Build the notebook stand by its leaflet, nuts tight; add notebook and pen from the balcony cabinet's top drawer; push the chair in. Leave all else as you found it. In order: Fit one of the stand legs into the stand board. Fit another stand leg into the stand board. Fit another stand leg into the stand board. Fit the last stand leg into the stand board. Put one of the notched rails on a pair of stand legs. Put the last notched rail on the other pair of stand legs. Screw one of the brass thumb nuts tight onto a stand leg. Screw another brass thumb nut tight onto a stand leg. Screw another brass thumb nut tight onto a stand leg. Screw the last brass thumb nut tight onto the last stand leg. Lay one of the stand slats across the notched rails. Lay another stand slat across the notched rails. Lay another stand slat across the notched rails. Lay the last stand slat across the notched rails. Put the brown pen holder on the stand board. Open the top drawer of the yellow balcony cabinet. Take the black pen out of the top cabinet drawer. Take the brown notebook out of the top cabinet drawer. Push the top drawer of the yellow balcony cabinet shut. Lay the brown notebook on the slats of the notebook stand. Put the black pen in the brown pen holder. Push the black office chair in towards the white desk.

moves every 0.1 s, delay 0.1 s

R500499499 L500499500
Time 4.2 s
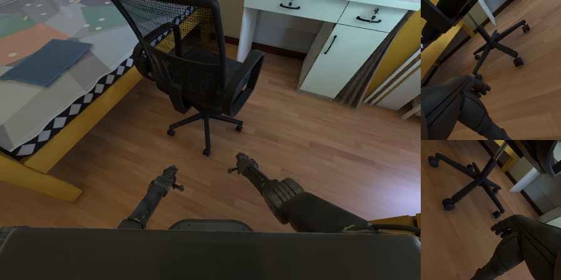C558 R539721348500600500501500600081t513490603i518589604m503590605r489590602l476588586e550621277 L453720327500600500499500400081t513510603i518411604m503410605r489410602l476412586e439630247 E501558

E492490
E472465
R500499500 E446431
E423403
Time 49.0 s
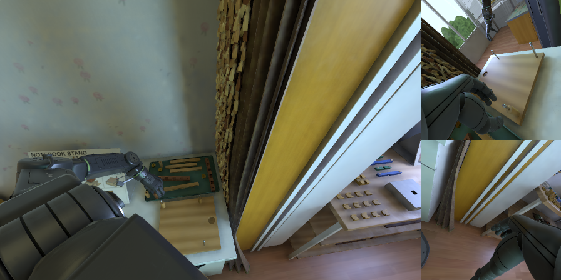C545 R578720231497600491531510595081t513490603i518589604m503590605r489590602l476588586e571618164 L436684347502600500405502532028t513481604i520441605m506440605r492466555l482467549e402589307 E535545

L476503514500458500500
L476503514500457501500e488502477
L476503514500457501500e489507473
L475502514500457501500e489506473
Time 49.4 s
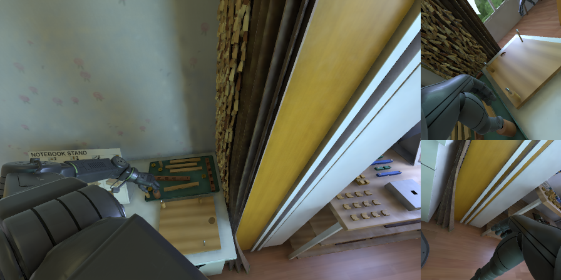C545 R578720231497600491531510595081t513490603i518589604m503590605r489590602l476588586e571618164 L429685352501600500401501488028t513481604i520441605m506440605r492466555l482467549e399588302 E535545

L476502513501459501500e491506476
L477503513501462501500
L481509511501466501500
L485515509501472500500
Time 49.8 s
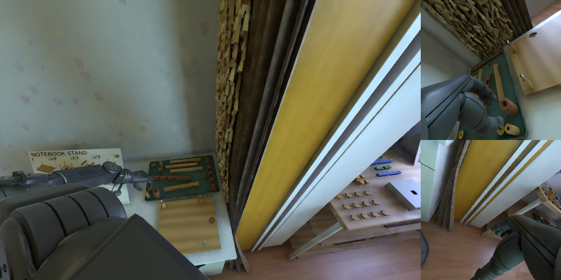C545 R579720231497600491531510595081t513490603i518589604m503590605r489590602l476588586e571618164 L421686356500600500416500446028t513481604i520441605m506440605r492466555l482467549e396590295 E535545

L490523506500481500500
L495528503
L499522501
L501514499
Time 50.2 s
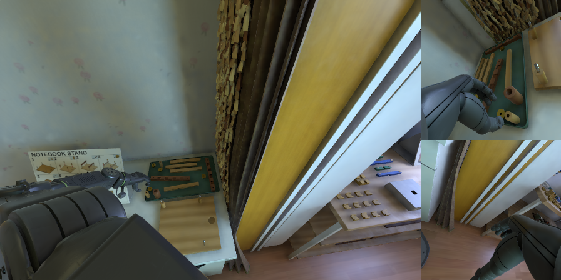C545 R578720231497600491531510595081t513490603i518589604m503590605r489590602l476588586e571618164 L417692359501600500432500427028t513481604i520441605m506440605r492466555l482467549e398595293 E535545

L501505499
hold
hold
hold
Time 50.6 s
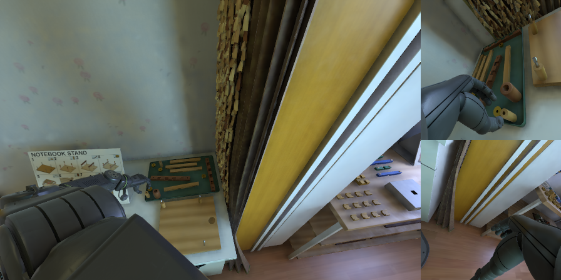C545 R578720231497600491531510595081t513490603i518589604m503590605r489590602l476588586e571618164 L417696359500600500433500426028t513481604i520441605m506440605r492466555l482467549e400599292 E535545

hold
hold
L501499500
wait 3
L500508500500499500500
L500517500
L500523499
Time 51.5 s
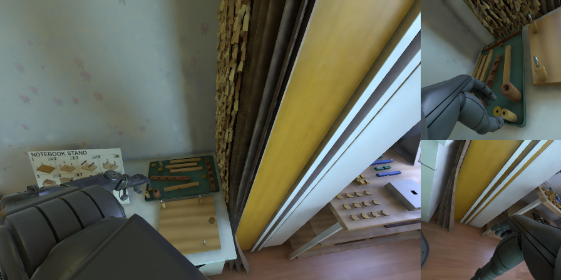C545 R578720231497600491531510595081t513490603i518589604m503590605r489590602l476588586e571618164 L417697359500600500433500426028t513481604i520441605m506440605r492466555l482467549e400599293 E535545

L501524499
L501521499501500501500
L501517499
hold
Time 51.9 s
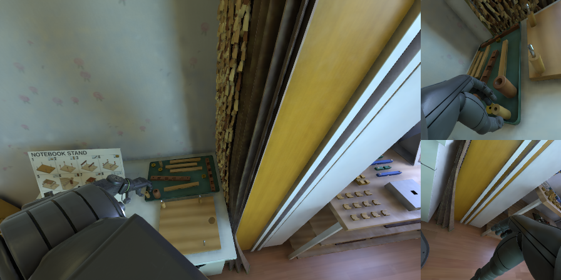C545 R578720231497600491531510595081t513490603i518589604m503590605r489590602l476588586e571618164 L417704359500600500433500426028t513481604i520441605m506440605r492466555l482467549e406607293 E535545

L501505499
hold
hold
hold
Lt500498500i500503500m500503500
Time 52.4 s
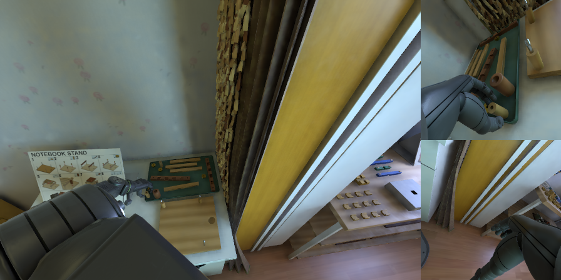C545 R578720231497600491531510595081t513490603i518589604m503590605r489590602l476588586e571618164 L417706359500600501433500426028t513481604i520441605m506440605r492466555l482467549e409609293 E535545

Lt500496500i500505500m500505500
Lt500496500i500505500m500505500
Lt500496500i500505500m500505500
Lt500496500i500505500m500505500
Li500505500m500505500
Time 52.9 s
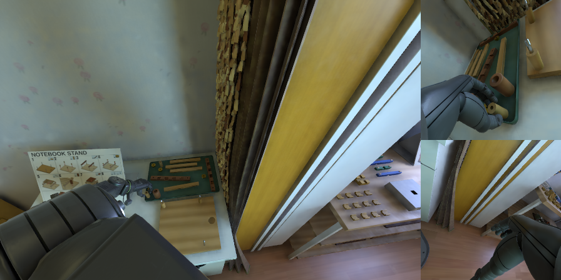C545 R578720231497600491531510595081t513490603i518589604m503590605r489590602l476588586e571618164 L417706359500600501433500426019t513477604i520446605m506446605r492466555l482467549e409609293 E535545

Lt500497500i500506500m500505500
Lt500501500i500506500m500503500
Lt500496499i500502499m500502499
Lt501489497i499503498m499504498r500500498l500500499
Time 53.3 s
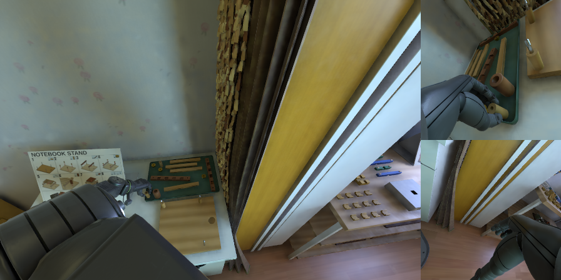C545 R578720231497600491531510595081t513490603i518589604m503590605r489590602l476588586e571618164 L417706359500600501433500426013t513476605i520451606m506450606r492466555l482467549e409609293 E535545

Lt502482494i499505497m499506497l500500498
Li499506497r500500497
Lt501484495i499508497m500508496l501500498
Lt501486496i498510497r500500498l501499498
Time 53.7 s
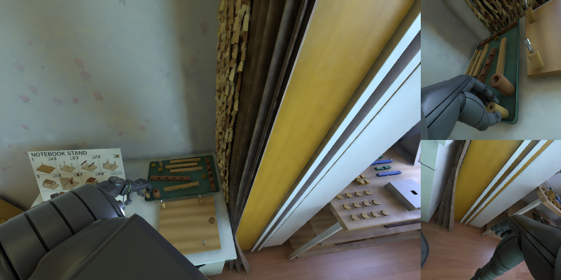C545 R578720231497600491531510595081t513490603i518589604m503590605r489590602l476588586e571618164 L417706359500600501433500426009t513472604i520450605m505451605r492467553l482467548e409609293 E535545

Lr500500498
Lr500500498l500500498
hold
Lt502485495i498508497r500500498l500500498
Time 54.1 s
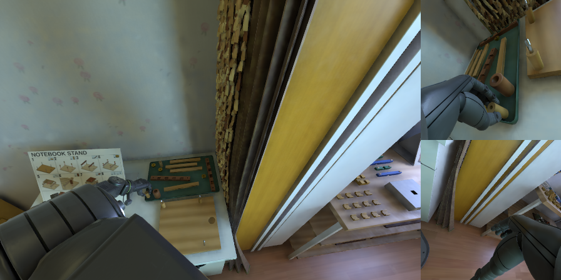C545 R578720231497600491531510595081t513490603i518589604m503590605r489590602l476588586e571618164 L417706359500600501433500426009t512473604i521451605m505451605r492467551l483466546e409609293 E535545

hold
L500497500
L499486500t503485495r500499498l500499499
L499473500
L500461499e467461498
